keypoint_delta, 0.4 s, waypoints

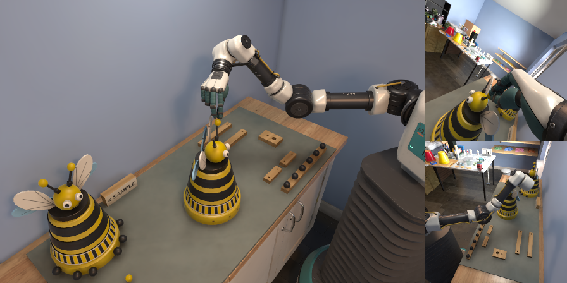R 13 563 825, -6 89 -46, -28 -45 -84, 0, tips 15 44 124, 24 50 125, 6 51 124, -10 43 57, -22 41 52. Base. Camera 928, -1 63 77, 100 1 0

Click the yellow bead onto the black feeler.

R500501500t500503499i498497499m500499500r500499502l501499502 B500500500
